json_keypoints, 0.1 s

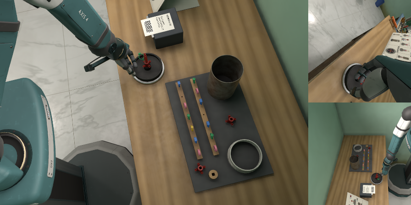R 379 282 104, 27 -37 -89, 9 93 -36, 22, tips 15 28 125, 24 65 126, 6 65 125. Base. Camera 418 -187 945, 1 36 -93, 97 -22 -8
{"arm": {"points": [345.7, 326.7, 210.9, 376.7, 262.7, 112.0, 380.6, 301.6, 96.9], "thumb": [15.3, 28.2, 124.5], "index": [23.6, 64.8, 125.6], "middle": [6.1, 65.2, 125.4]}, "base": [0.0, 0.0, 0.000]}

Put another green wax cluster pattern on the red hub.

{"arm": {"points": [357.7, 297.6, 211.6, 380.0, 234.8, 109.6, 389.8, 273.5, 96.5], "thumb": [15.5, 28.1, 124.5], "index": [23.6, 64.9, 125.5], "middle": [6.0, 65.3, 125.3]}, "base": [-0.1, 0.0, 0.001]}
